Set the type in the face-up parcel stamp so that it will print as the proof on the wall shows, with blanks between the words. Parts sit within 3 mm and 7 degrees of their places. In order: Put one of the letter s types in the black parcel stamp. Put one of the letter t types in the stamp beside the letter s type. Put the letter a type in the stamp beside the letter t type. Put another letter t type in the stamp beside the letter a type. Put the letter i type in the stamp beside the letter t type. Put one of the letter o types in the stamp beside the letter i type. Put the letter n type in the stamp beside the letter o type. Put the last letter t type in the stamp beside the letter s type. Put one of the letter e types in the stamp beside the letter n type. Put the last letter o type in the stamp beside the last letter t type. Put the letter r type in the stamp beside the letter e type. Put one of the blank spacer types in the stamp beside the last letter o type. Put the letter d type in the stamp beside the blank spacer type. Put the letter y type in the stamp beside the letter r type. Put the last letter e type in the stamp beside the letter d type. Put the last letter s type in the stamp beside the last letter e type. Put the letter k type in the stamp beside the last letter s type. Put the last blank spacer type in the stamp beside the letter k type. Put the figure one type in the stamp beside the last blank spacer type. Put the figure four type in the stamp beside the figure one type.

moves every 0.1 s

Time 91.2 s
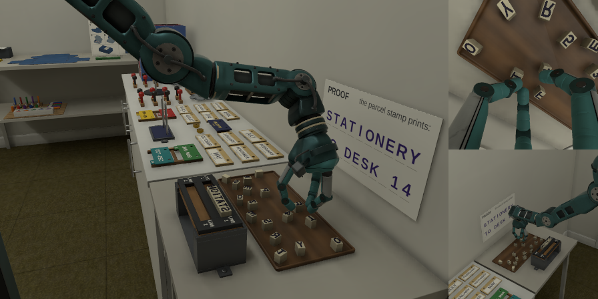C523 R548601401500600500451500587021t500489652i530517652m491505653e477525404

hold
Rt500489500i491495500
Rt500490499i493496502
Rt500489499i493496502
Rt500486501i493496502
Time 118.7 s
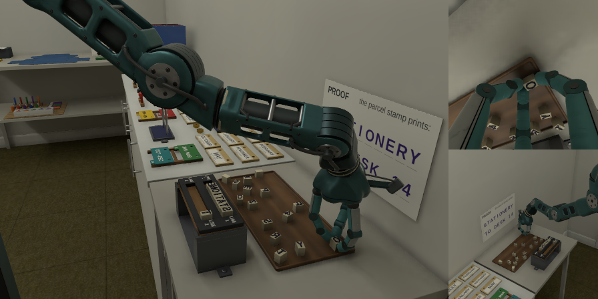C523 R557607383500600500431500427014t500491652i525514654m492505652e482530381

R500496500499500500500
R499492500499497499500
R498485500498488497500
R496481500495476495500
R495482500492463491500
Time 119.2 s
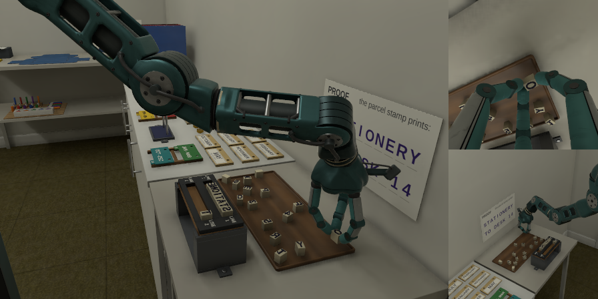C523 R556602383505600496445500417014t500491652i525514654m492505652e479533382

R493487500490454489500
R493491499487450489500
R492494498485450489500
R491496498484450488500
R490498497483450488500
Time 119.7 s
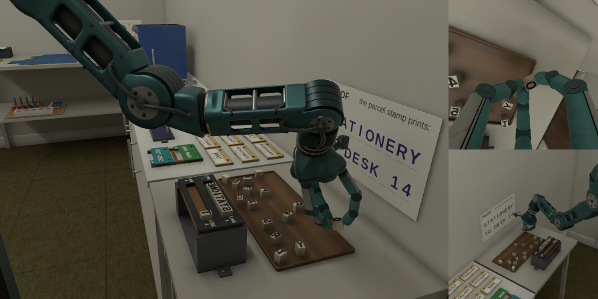C523 R553597382533594489525480405014t500491652i525514654m492505652e473539383

R490498497481451489500
R490498496479451489500
R489496495477452490500
R487494495476452492500
R486491495474453494500
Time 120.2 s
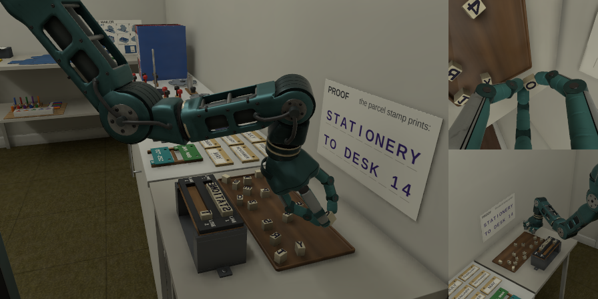C523 R548595380557582496577445470014t500491652i525514654m492505652e464547386

R484488495472454495500
R480485496471454497500
R476482497471454499500
R471479497472454501500
R466478498472454504500
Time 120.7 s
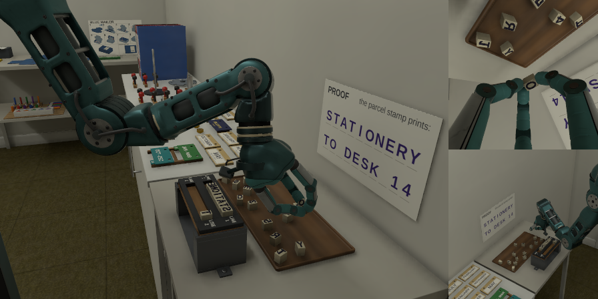C523 R537586378560580506561449561014t500491652i525514654m492505652e451554390

R459478500473454507500
R454480503474453509500
R452484505476452510500
R452490505477452511500
R454497505478452512500
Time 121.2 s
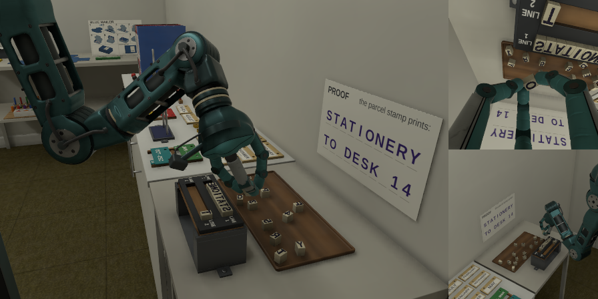C523 R513577379539591511492492599014t500491652i525514654m492505652e433559392

R458503505479453511500
R466509504483458509500
R475513503487465508500
R485515502492477505500
R493514501496488502500
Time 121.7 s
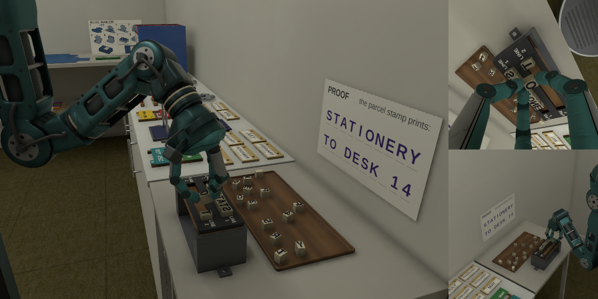C523 R496582381520598503432511572014t500491652i525514654m492505652e416560392

R497509500499495501500
R499504500
hold
hold
R501502500500502499500
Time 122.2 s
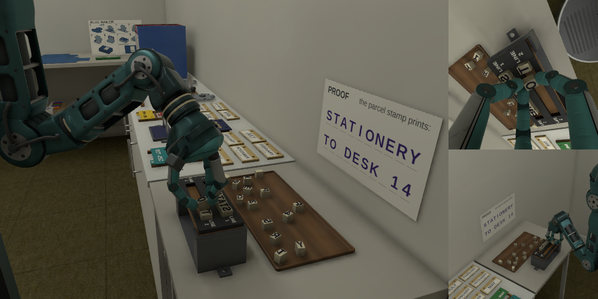C523 R496584381519598503428511569014t500491652i525514654m492505652e414560392

R501504500499503499500
R500505500
hold
R499502499500500502500
R499502499499500505500
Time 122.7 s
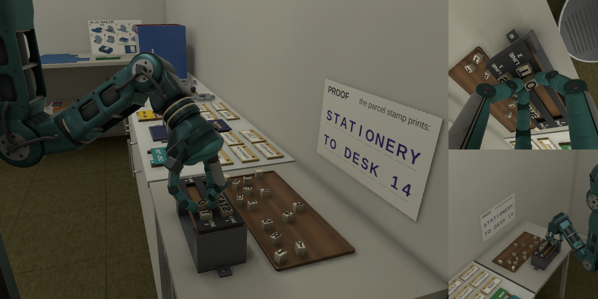C523 R496586381519598502430512570014t500491652i525514654m492505652e413560392

R503503500496500512500
R506503501494500517500
R506503500496500514500
R504503498
R502502496
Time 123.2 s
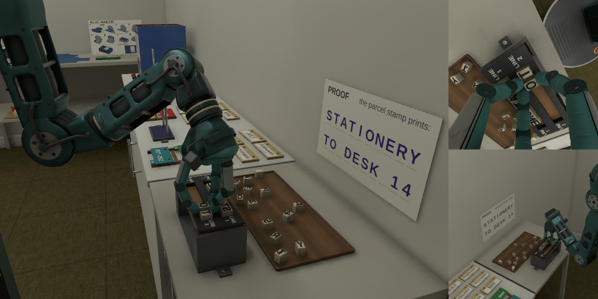C523 R497588380499600496429502570014t500491652i525514654m492504652e426560393

R501501496
hold
hold
hold
Rt500497501i504502500m498501501
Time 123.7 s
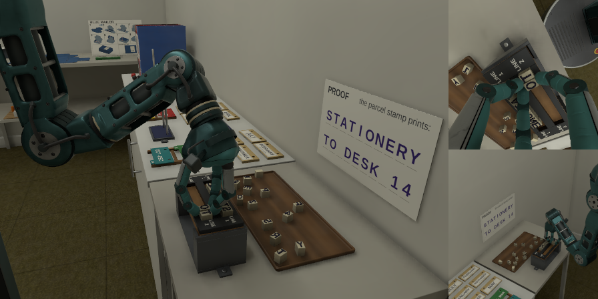C523 R497588379499600496429502570014t500492652i525514654m492504652e426560392

Rt500495500i503502499m497502501
R500500500i503502499m496502501
Rt500499500i504502500m498501501
Rt500502500m499500500
Ri502501501m501499500
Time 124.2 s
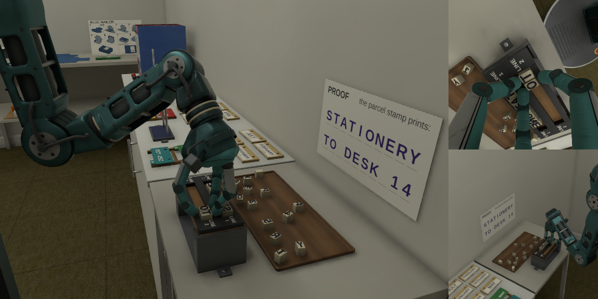C523 R497588379500600496429502570022t500488653i530517653m490506653e426560392

Rm502499499
Rt500501500
Ri499500499m501500500
hold
Ri500500499
hold
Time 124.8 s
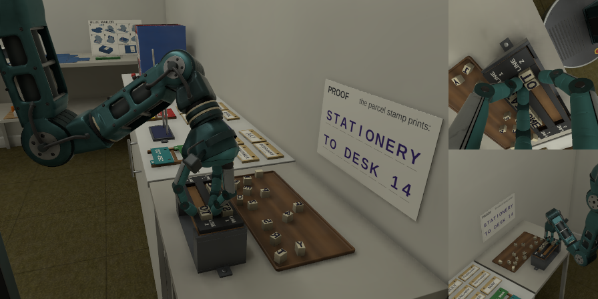C523 R497588379500600496429502570020t500490652i530517653m491505653e426560392

R500498500
R501489500
R505480501499499500500
R518476503499494499500
R533479506500489499500
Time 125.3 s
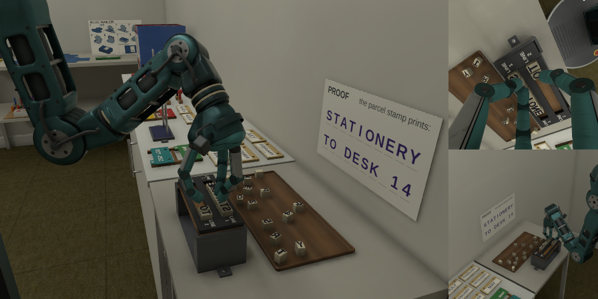C523 R502580380501600495425504566020t500490653i530517653m491505653e431559393

R548488510500484499500
R557501512500481499500
R555522512501480500500
R546541510502481501500
R533548507503485501500
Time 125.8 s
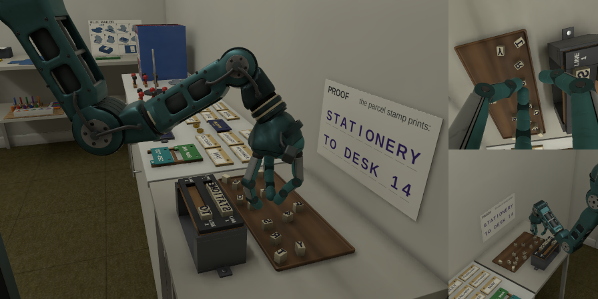C523 R528589386500600497408501539020t500490653i530517653m491505653e448555393

R521544504503489500500
R510533502502493500500
R504521501
R501510501500499499500
hold
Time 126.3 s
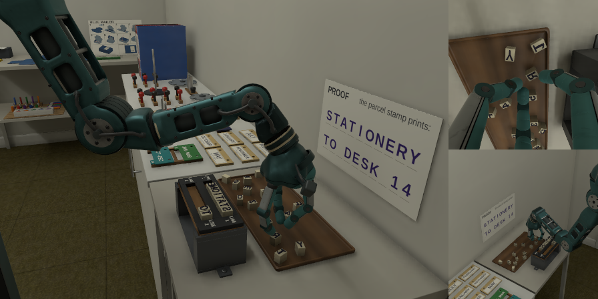C523 R532601387500600499405500531020t500490653i530517653m491505653e450554392

R499501500
hold
hold
hold
R499506500
R498512499501499500500
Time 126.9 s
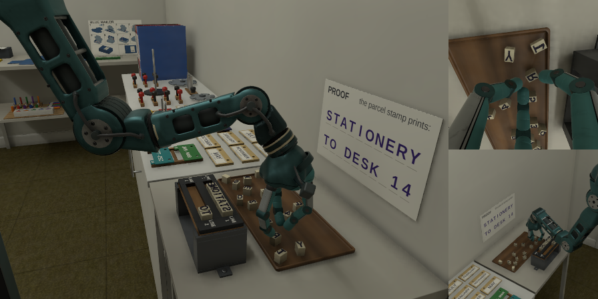C523 R532603387500600499405500531020t500490653i530517653m491505653e449554392

R498515499
R499513500
R500507500
R500503500
hold
hold
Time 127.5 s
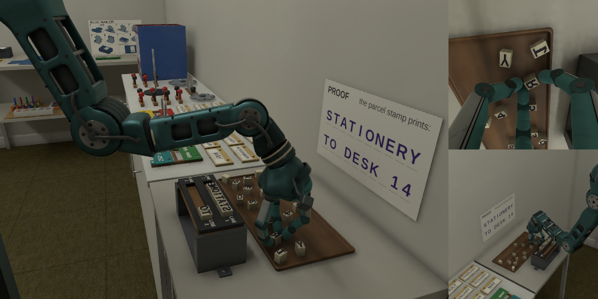C523 R531607386500600500405500530020t500490653i530517653m491505653e448555392

Rt500502500i496498501m501499500
hold
Ri496498500
Ri495497499
Ri494497499
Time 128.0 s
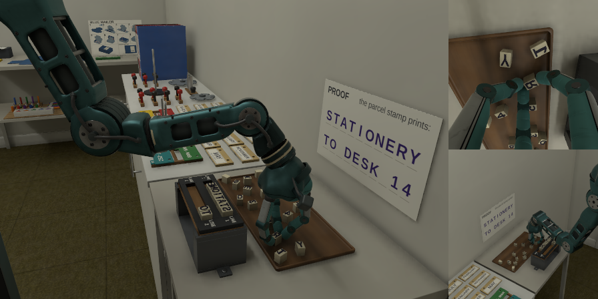C523 R531607386500600500405500530016t500491653i526515653m492505653e448555392

Ri494497499
Rt500501499i494496498m502499499
Rt500502499i493496498m503498499
Rm504498498
Rm504497498
